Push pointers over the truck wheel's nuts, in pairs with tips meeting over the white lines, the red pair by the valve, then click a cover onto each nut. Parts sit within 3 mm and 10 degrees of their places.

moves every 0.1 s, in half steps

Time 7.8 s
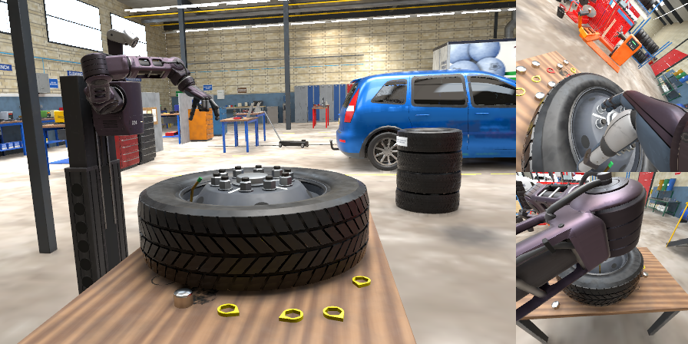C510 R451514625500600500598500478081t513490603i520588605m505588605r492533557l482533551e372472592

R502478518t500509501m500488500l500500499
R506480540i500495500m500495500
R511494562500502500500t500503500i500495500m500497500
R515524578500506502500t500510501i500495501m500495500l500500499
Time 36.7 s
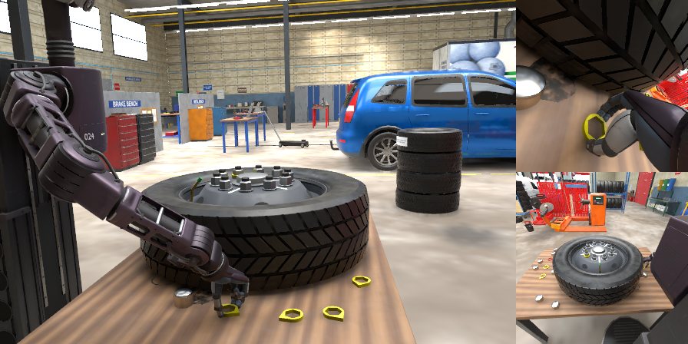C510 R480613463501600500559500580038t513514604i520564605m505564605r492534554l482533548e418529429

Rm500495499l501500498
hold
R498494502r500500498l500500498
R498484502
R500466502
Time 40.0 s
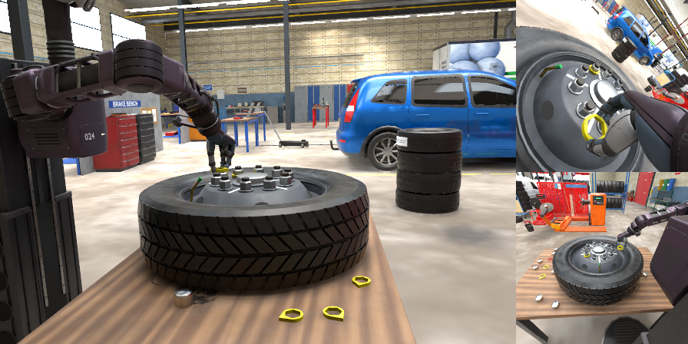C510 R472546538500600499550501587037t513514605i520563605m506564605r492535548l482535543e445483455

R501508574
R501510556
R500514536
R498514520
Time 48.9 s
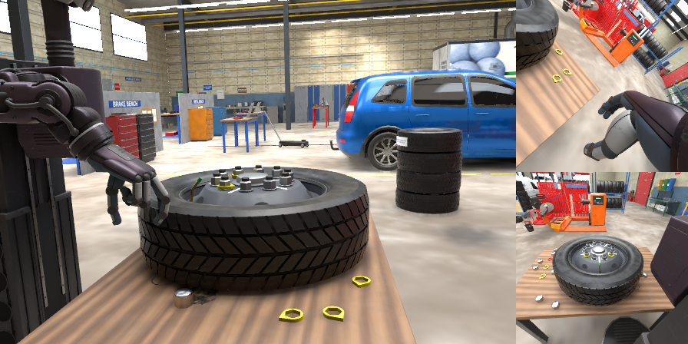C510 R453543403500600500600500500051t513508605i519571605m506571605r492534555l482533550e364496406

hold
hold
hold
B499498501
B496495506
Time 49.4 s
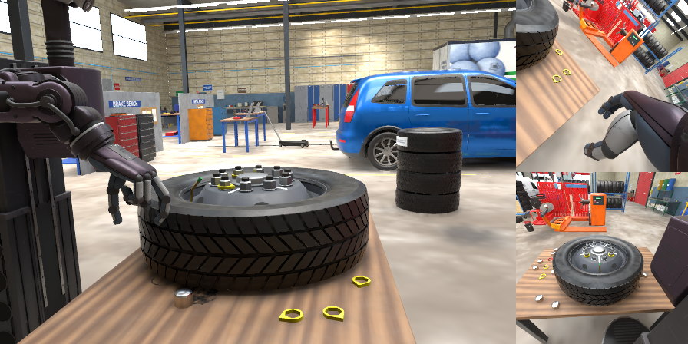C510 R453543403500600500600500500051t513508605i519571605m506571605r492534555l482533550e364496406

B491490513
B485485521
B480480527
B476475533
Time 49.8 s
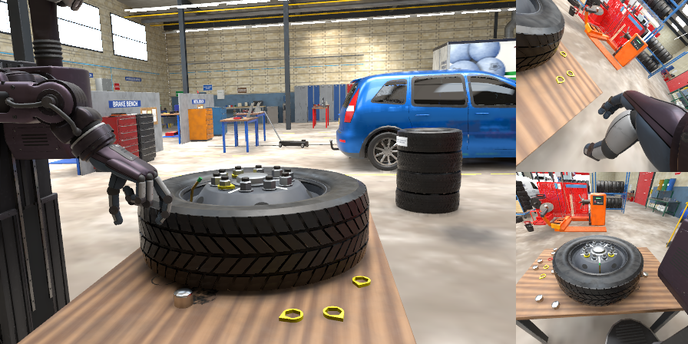C510 R453543404500600500600501506051t513508605i519571605m506571605r492534555l482533550e364496401

B471469540
R498500500 B467465546
B463460552
B461457556
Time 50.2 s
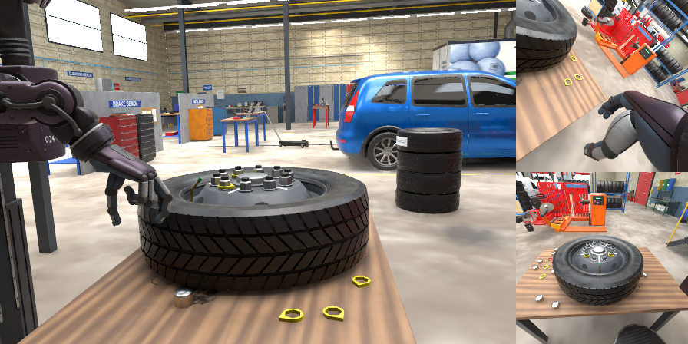C510 R453543404500600500598500520051t513508605i519571605m506571605r492534555l482533550e365496390

B458452561
B456450564
B453447568
B451445571
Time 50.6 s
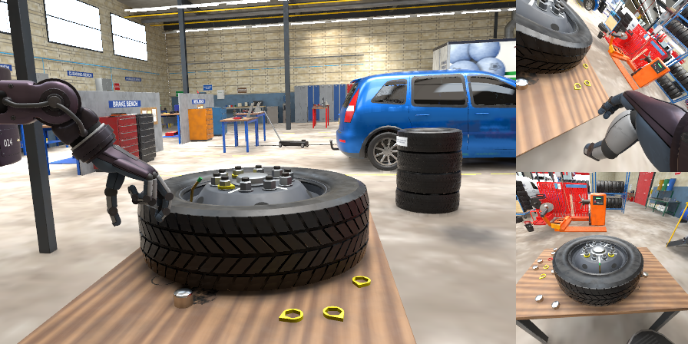C510 R453543405500600499593501538051t513508605i519571605m506571605r492534555l482533550e368496375

B450443572
B451443572
B451443572
B451444572
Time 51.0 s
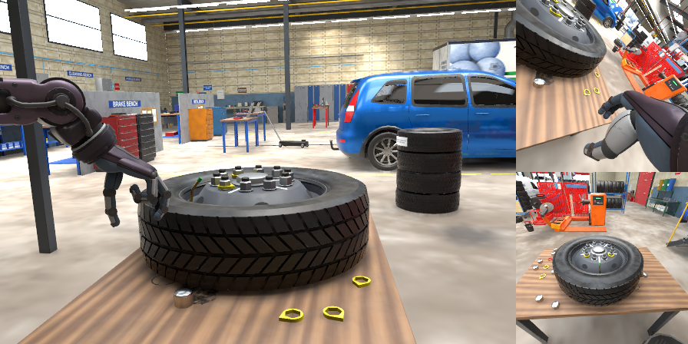C510 R452543405500600500583500556051t513508605i519571605m506571605r492534555l482533550e376496359

B450444572
B452446570
B454449566
B455450564
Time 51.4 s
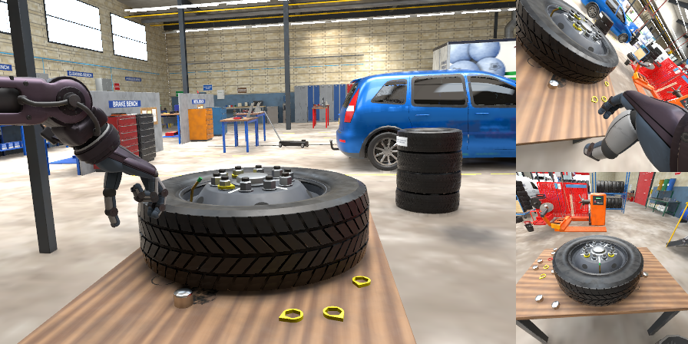C510 R451543406500600499570500571051t513508605i519571605m506571605r492534555l482533550e386496345

B458453561
B462457555
B465461551
B468465546
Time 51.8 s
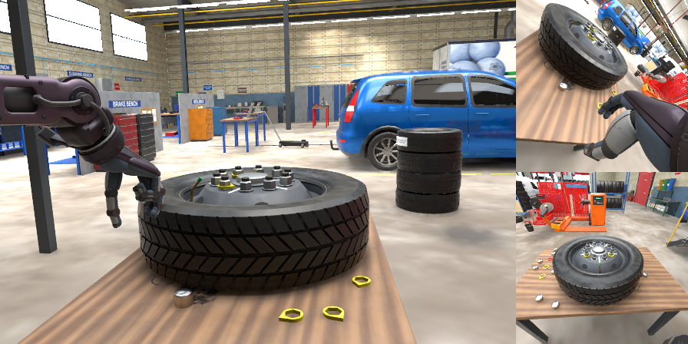C510 R451543407500600500558500582051t513508605i519571605m506571605r492534555l482533550e396496336

B472471539
B476475532
B481480526
B486486519
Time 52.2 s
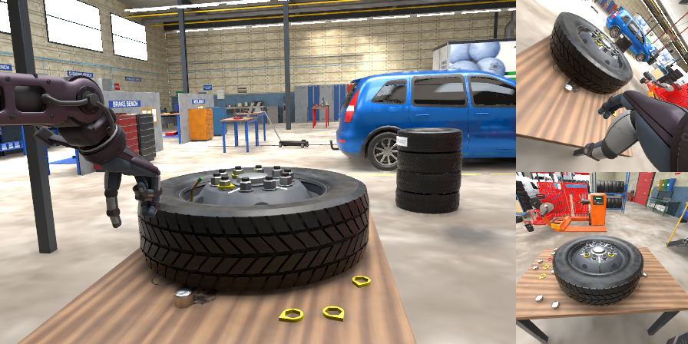C510 R450543406500600500550500586051t513508605i519571605m506571605r492534555l482533550e403496331

B491491512
hold
B499496505
B500491509
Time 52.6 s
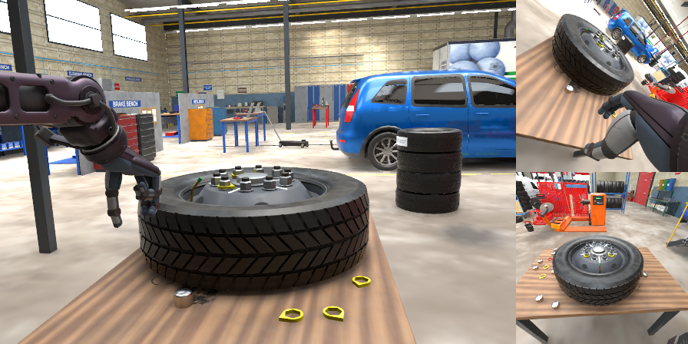C510 R450543407500600499548500587051t513508605i519571605m506571605r492534555l482533550e405496330

B500483517
B500475523
B500468530
B500462537
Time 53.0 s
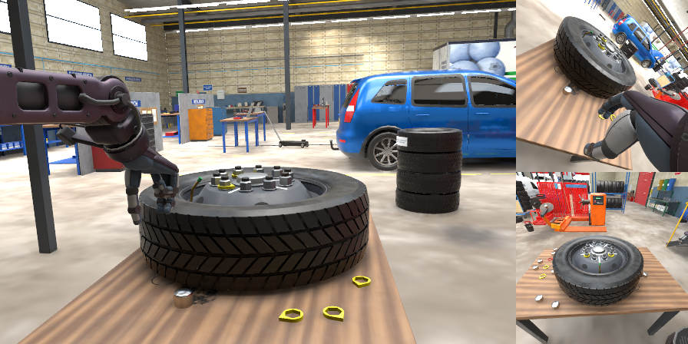C510 R458543411500600500542500591051t513508605i519571605m506571605r492534555l482533550e416496331

B500457542
B500452547
B501447551
B501443555
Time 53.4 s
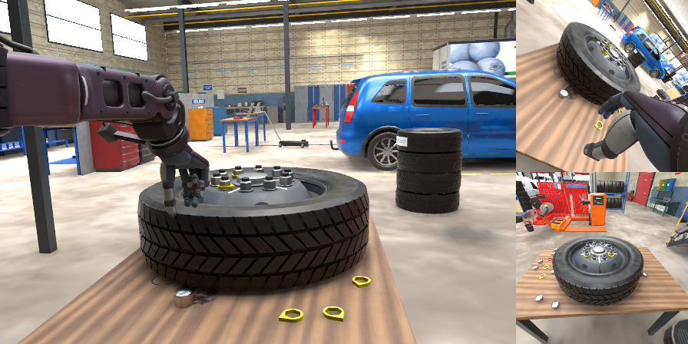C510 R469543420500600500529500596051t513508605i519571605m506571605r492534555l482533550e438496335

B501442556
B501439559
B501439559
B501438560
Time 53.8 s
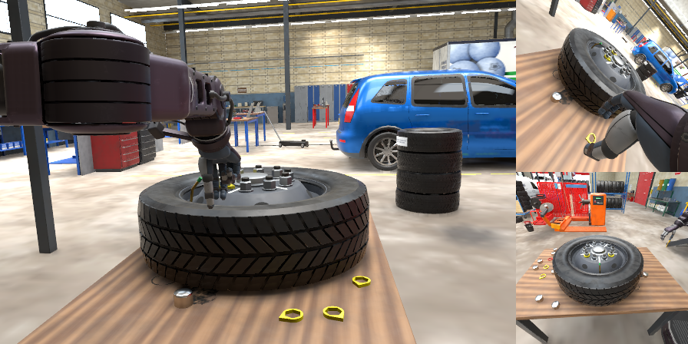C510 R481543433500600500512500599051t513508605i519571605m506571605r492534555l482533550e465496344

B501439559
B501441557
B501443555
B501447551
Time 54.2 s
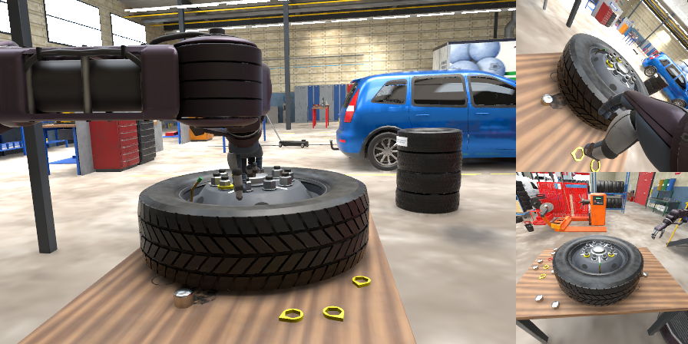C510 R491543448500600500496500600051t513508605i519571605m506571605r492534555l482533550e490496357

B501452547
B500458541
B500463536
B500468531
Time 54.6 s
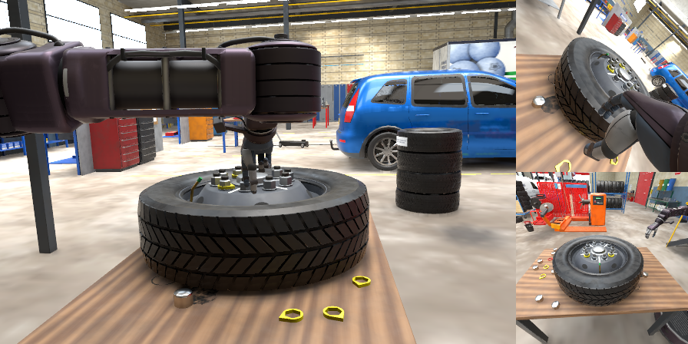C510 R496543458500600500486500599051t513508605i519571605m506571605r492534555l482533550e507496370

B500474525
B499482517
B499490510
hold
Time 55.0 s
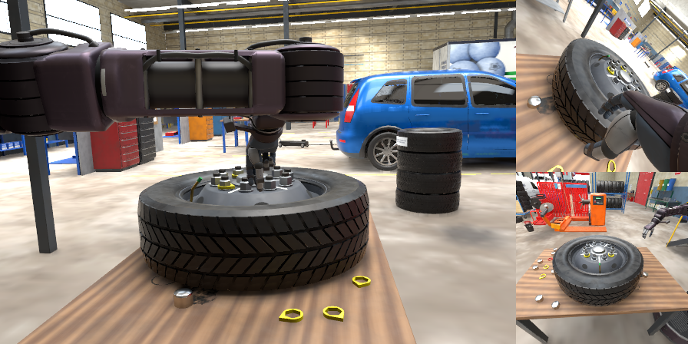C510 R498543464500600500480500598051t513508605i519571605m506571605r492534555l482533550e514496376

hold
hold
hold
hold
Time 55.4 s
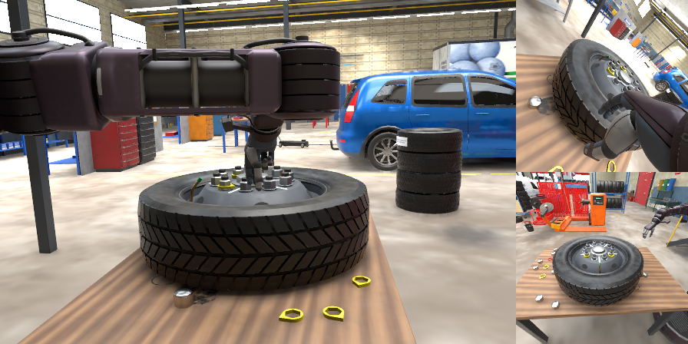C510 R498543464501600500480500598051t513508605i519571605m506571605r492534555l482533550e514496376

hold
hold
hold
B502496501
B507488502
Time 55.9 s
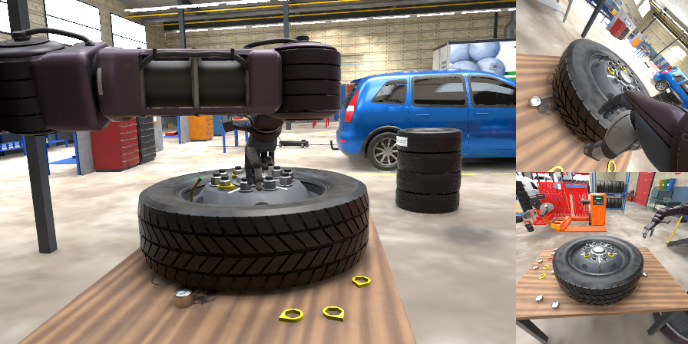C510 R498543464501600500480500598051t513508605i519571605m506571605r492534555l482533550e514496376

B513477503
B519467504
B523458505
B527452506
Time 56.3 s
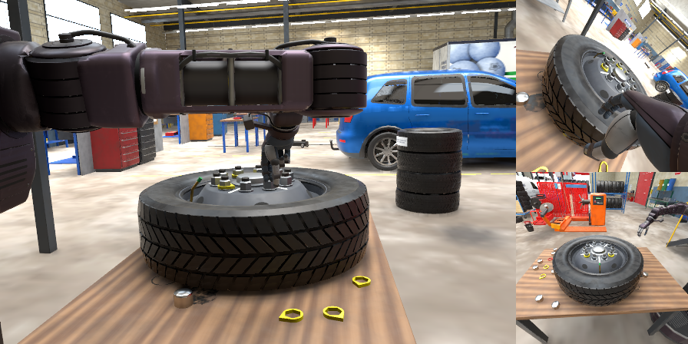C510 R509543472500600500479500598051t513508605i519571605m506571605r492534555l482533550e526496385

B530446507
B532444508
B532443508
B532445508
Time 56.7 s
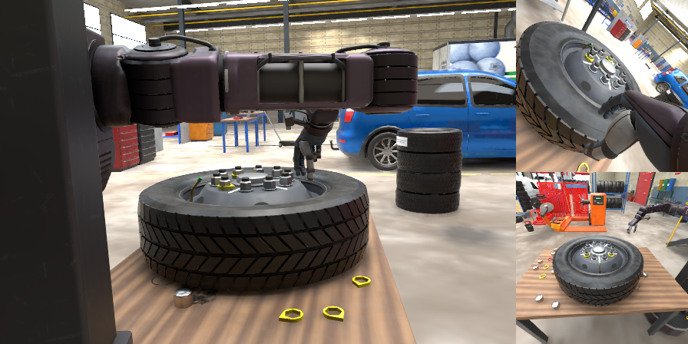C510 R529543488500600500477500597051t513508605i519571605m506571605r492534555l482533550e548496401

B529449507
B526454506
B521462505
B517470504
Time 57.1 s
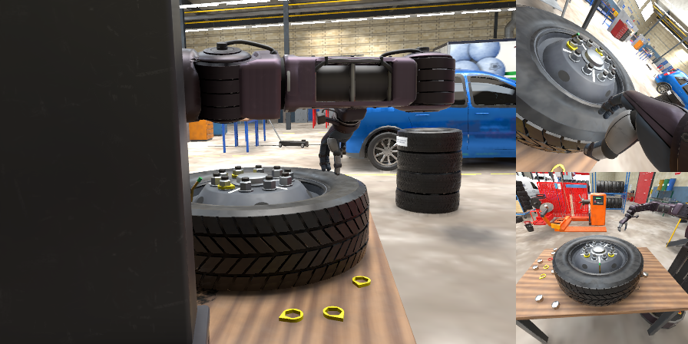C510 R546544503500600500475501597051t513508605i519571605m506571605r492534555l482533550e566496415

B511481503
B505491501
hold
hold
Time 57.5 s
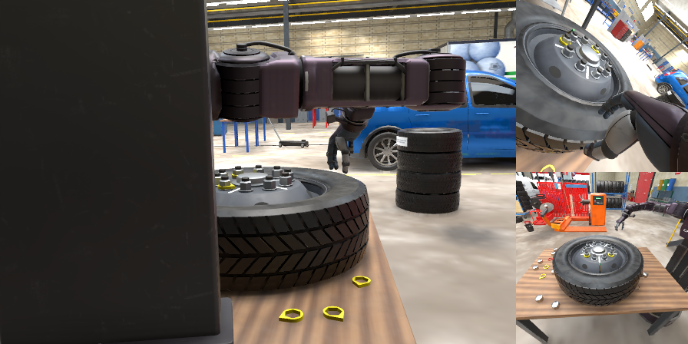C510 R550543506500600500475501597051t513508605i519571605m506571605r492534555l482533550e570496419

hold
hold
hold
hold
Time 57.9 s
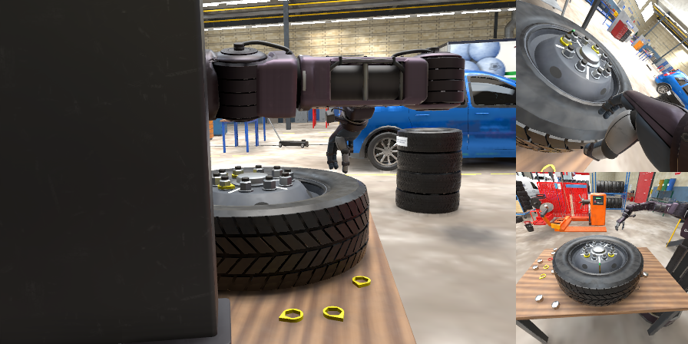C510 R550543506500600500475500597051t513508605i519571605m506571605r492534555l482533550e570496419

hold
R496486494500502500500
R498474486500506500500
R496470468500514500500
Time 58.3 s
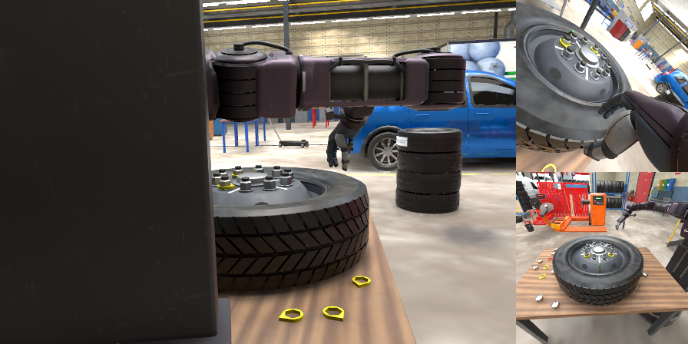C510 R550541505500600500476500597051t513508605i519571605m506571605r492534555l482533550e570496418

R494480450498522500500
R487502432498530500500
R481526424498536498500t500498500i501502500m500502500
R477554426500538498500
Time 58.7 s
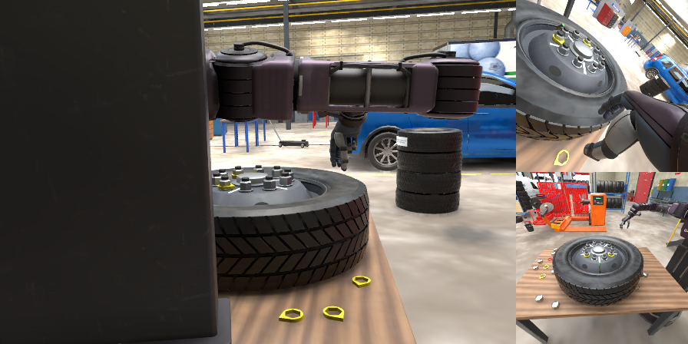C510 R548541492501600499496501600052t513507605i520571605m506571605r492534555l482533550e571499406

R475576434500538500500e494520452
R475582444500538502500i500501500e496518464
R480580450500538502500e496514478
R484578450500540500500e498506490
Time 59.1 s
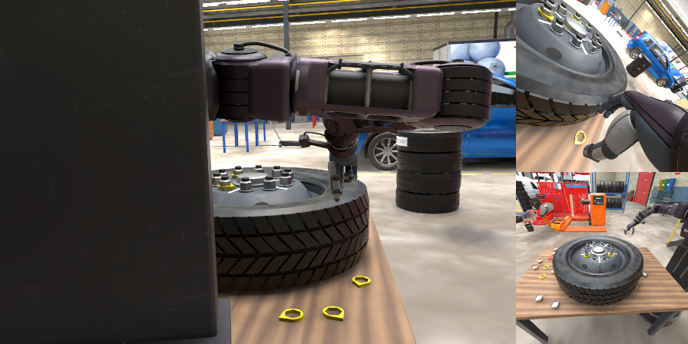C510 R544557480500600499523501597055t513506605i520573605m506573605r492534555l482533550e570502398

R486576452500540500500e500494510
R486574454500540500500e504486526
R486574456500538500500e506482546
R486574456500538500500e505484568
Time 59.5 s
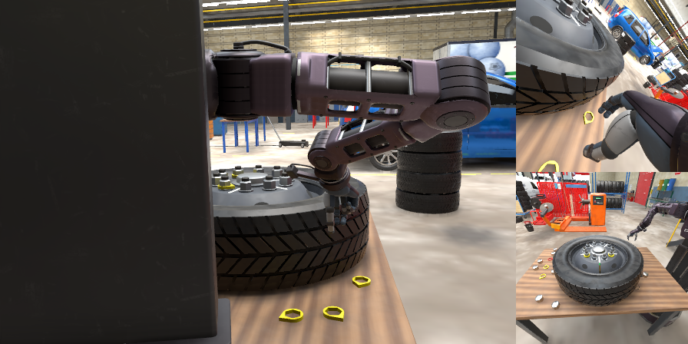C510 R541572470500600499548501588055t513506605i520573605m506573605r492534555l482533550e571500403

R488578456500540500500
R488582456502540498500
R488584460502538498500e483528604
R490580466500532500500e481540586
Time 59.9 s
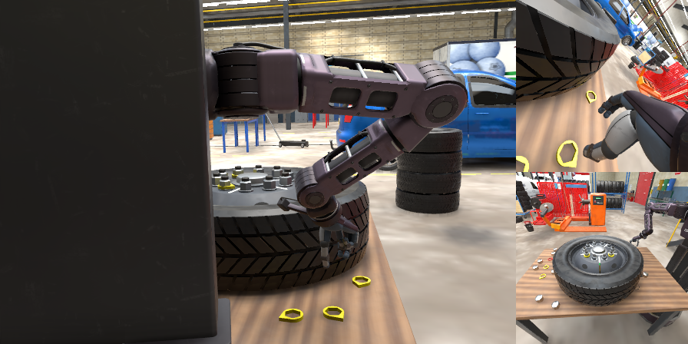C510 R539588462501600501570499572055t513506605i520573605m506573605r492534555l482533550e569502422

R490574472498526502500e479550560
R494554482500516500500e484540534
R496538490500508500500e490530514
R498522496e494518504
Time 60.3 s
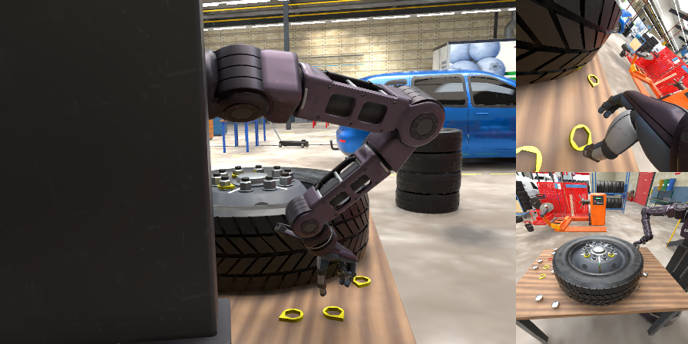C510 R538600458500600501578500562055t513506605i520573605m506573605r492534555l482533550e566510431

R498514498e498510500
R498506500e500504498
Re500504494
hold
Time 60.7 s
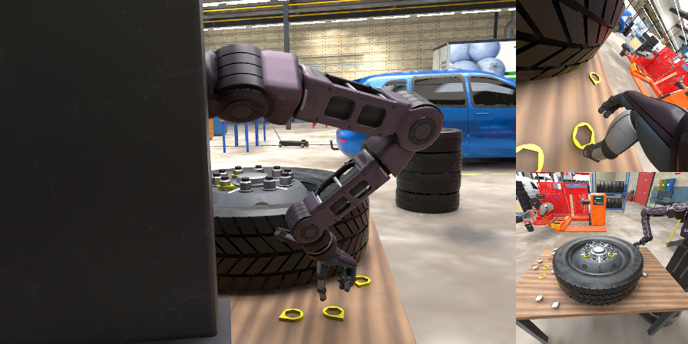C510 R538602457500600500578500562055t513506605i520573605m506573605r492534555l482533550e566512431

hold
hold
R498500500500502500500
R498502498498504500500
R498512498498504500500
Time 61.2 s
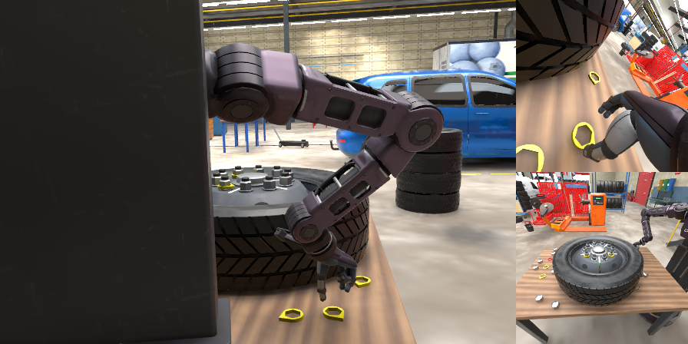C510 R538603457500600500579500561055t513506605i520573605m506573605r492534555l482533550e566512431

R500522498500504500500
R500534498
R498538498
R498536500
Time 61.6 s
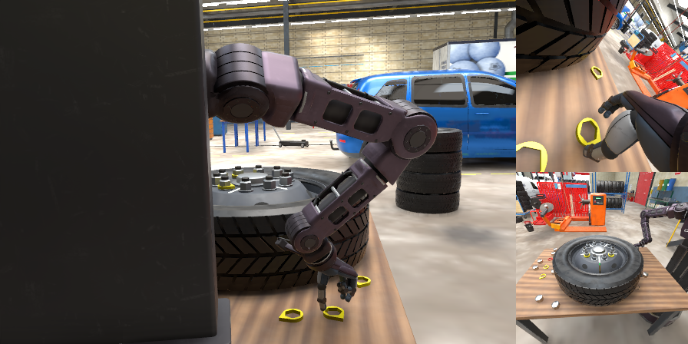C510 R538609457500600500580500560055t513506605i520573605m506573605r492534555l482533550e564516433

R498528500t500506500i500494500m500494500e492520504
R498520500t500512500i500488500m500488500e494516500
R498512500t500512500i500488500m500488500e496512498
Rt500511500i500489500m500489500
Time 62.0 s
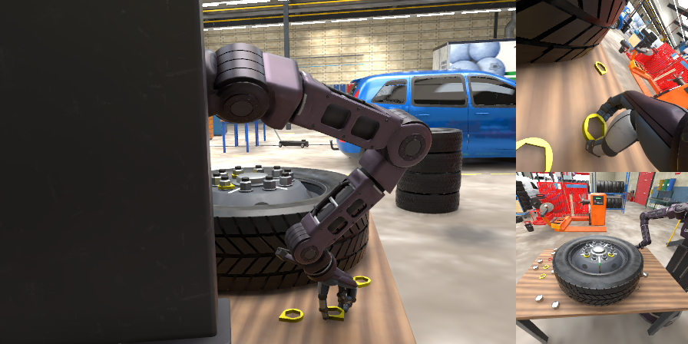C510 R538613457500600500580500559039t512513605i520565606m506563605r492534555l482533550e562519434

R498502500t500500499i500499500m499500500
Rt501505499i499498499m499499499r500500499
Rt501509499i499497499m499498499r500500497l500500498
Rt501510499i499496499m500497499
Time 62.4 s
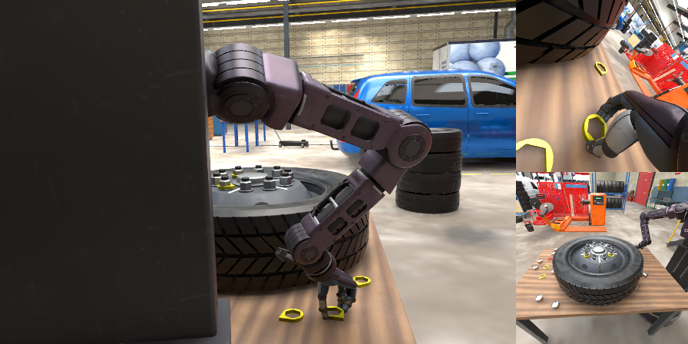C510 R538613457500600500580500560039t512513604i520564605m505563605r492534554l482533549e562520434

Rt501509499
Rt501508499r500500498l501500498
R500496500r500500498
R500484500
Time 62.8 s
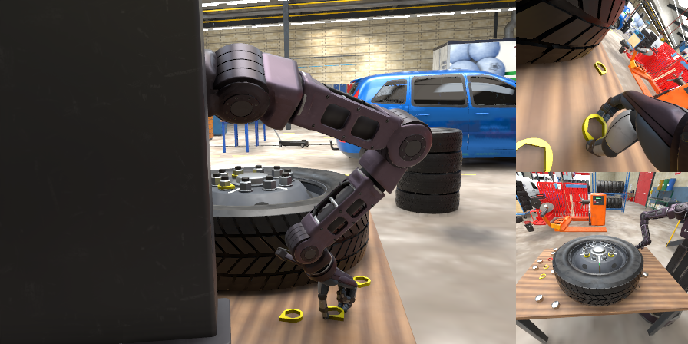C510 R538613457500600500580500560038t512513604i520564605m505563605r492534551l483533546e562519434

R498466500r500500498l500500498
R498450500
R498436508500494498500
R498422520500484498500
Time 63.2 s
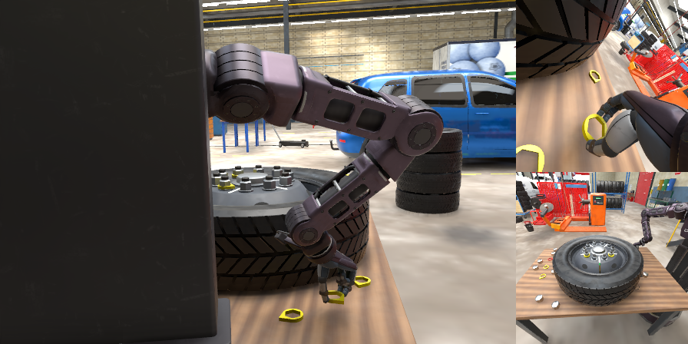C510 R538602458501600500579500562038t512513604i520564605m505563605r492534549l482533545e565514430

R496416528500474500500r499501499l500501499
R496418534500470500500
R496422536500468500500
R496426538500466500500
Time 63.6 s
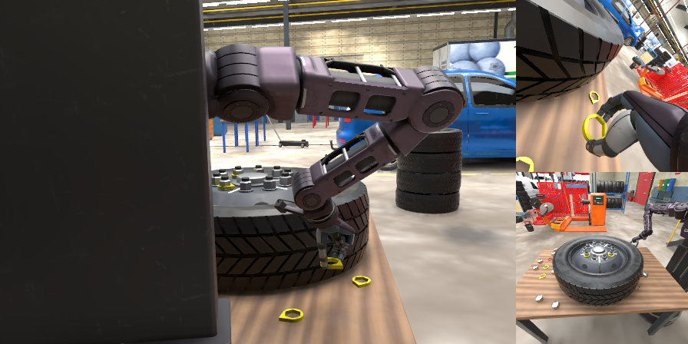C510 R538586465501600500564500577038t512513604i520564605m505563605r491534549l482534544e569503422

R496428538500466500500t500508499i500495500r500501499l500501500
R496432538500466500500
R496434538500466500500
R496434538500466500500
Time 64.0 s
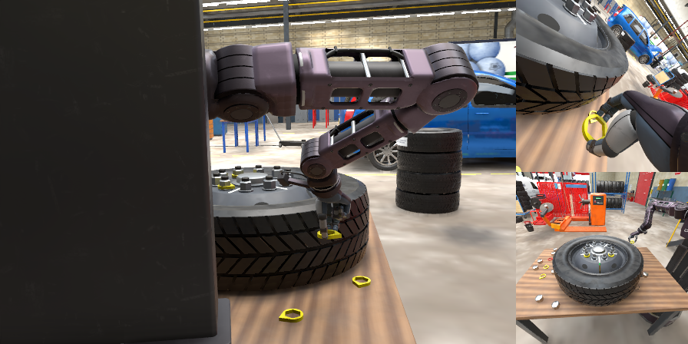C510 R537572472501600499544500590038t512513604i520564606m505563605r491535548l482535544e571495413

R494436540500466500500
R492438540500466500500
R490438544500466500500
R486440544500468500500
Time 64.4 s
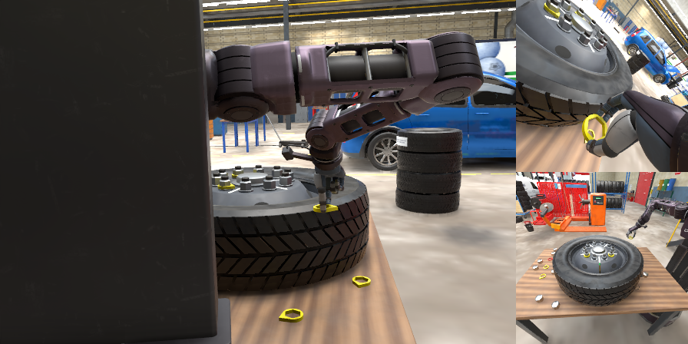C510 R536559481501600499522501598038t512513604i520564606m505563605r491535548l482535544e571492409

R484442546500468502500
R480442550500466502500
R479444554502466500500
R473446558502466500500
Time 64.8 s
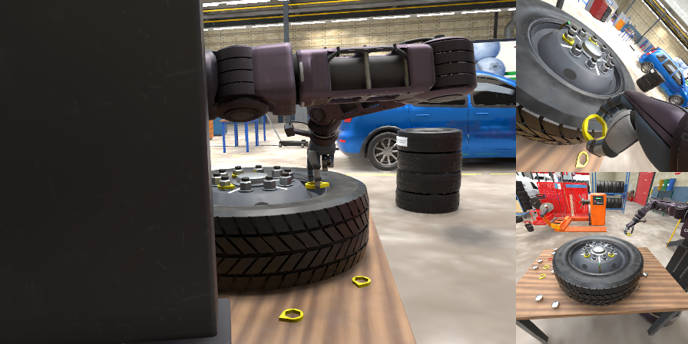C510 R532548491500600500498500600038t512513604i520564606m505563605r491535548l482535544e571492412

R467450562500466500500
R461454566500466500500
R459460570500466500500
R457468572500466500500
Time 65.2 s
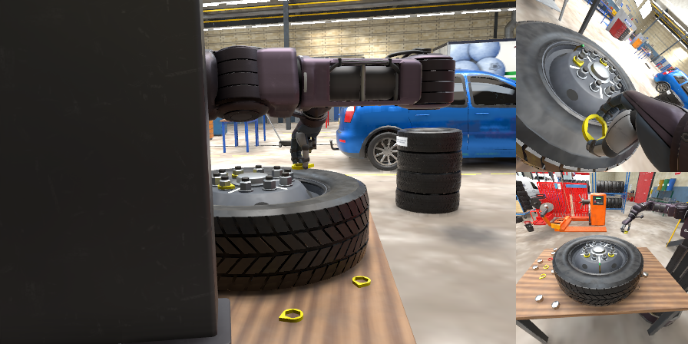C510 R525539504500600499475501597038t512513604i520564606m505563605r491535548l482535544e569496425

R457476572500466500500e479512580
R459484572502468500500e473508578
R463492574502468500500e469508576
R465504572502468500500e465510574
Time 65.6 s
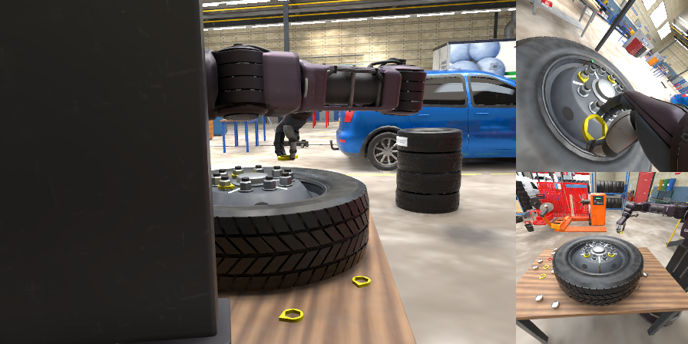C510 R517536520500600499453501588038t512513604i520564606m505563605r491535548l482535544e564498441

R467512574502466500500
R469518574502466500500
R469524572500468500500t502508499i499495499
R471530574500468498500
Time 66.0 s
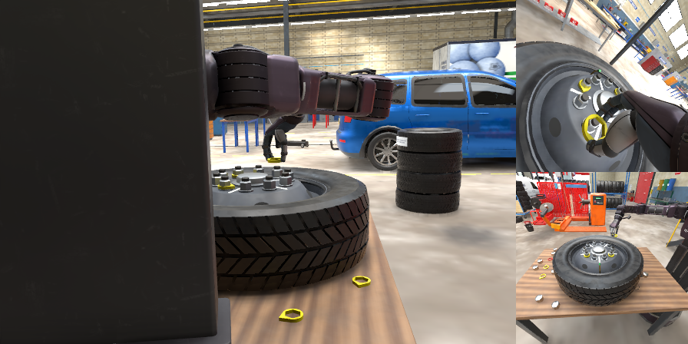C510 R511540535500600499434501575038t512513604i520564606m505563605r491535548l482535544e554501456

R473534568502470498500
R477534556502474498500
R484532538502482500500
R490528520502490500500
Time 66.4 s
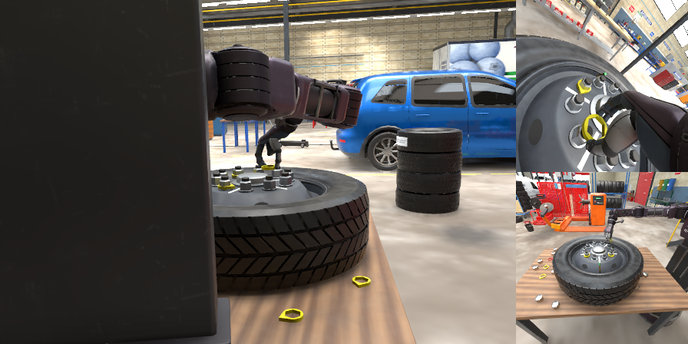C510 R507548546500600499422500563038t513513604i520564605m505563605r491535548l482535544e542505468

R494522508
R498512502502498498500
R498506498
hold
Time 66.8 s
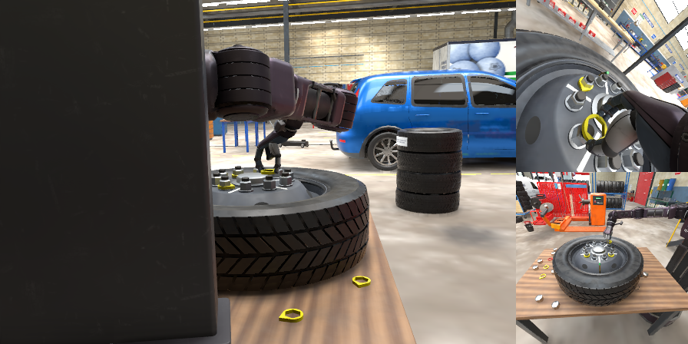C510 R506550547500600500421500561038t513513604i520564605m505563605r491535548l482535544e540507470

hold
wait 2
Rt500508499
R498498496
hold
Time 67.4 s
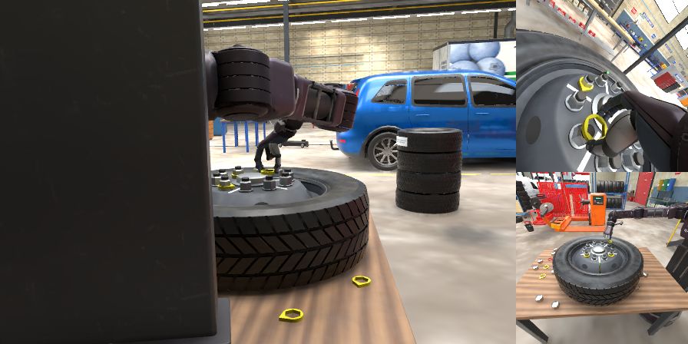C510 R507550546500600500421500562038t512513604i520564605m505563605r491535548l482535544e540507469

hold
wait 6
R500504494500502500500t500510499i500494499m500496499
R500512492t500512498i499493499m500495499r500501500
R500516494500502500500t501513498r500501499l500500499
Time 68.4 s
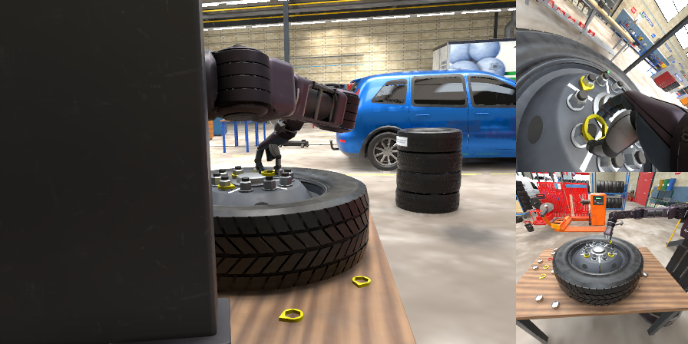C510 R507551546500600500422501562038t512513604i520564605m505563605r492535548l482535544e541507469

R498516496i499493499m500494499
R498516498
R498518498
R498520498
